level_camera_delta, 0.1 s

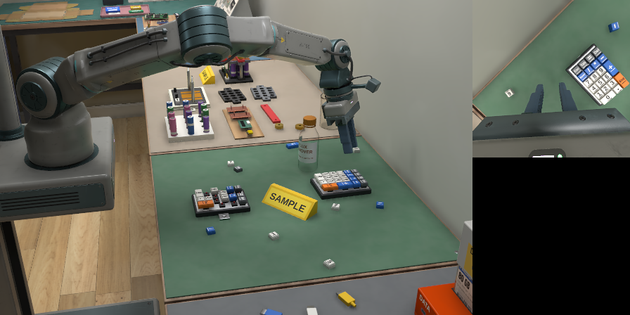R 263 590 1257, 23 96 -13, -46 -1 -89, 28. Base. Camera 652, -1 44 90, 100 2 0

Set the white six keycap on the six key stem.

R525505552497468490500 B500500500
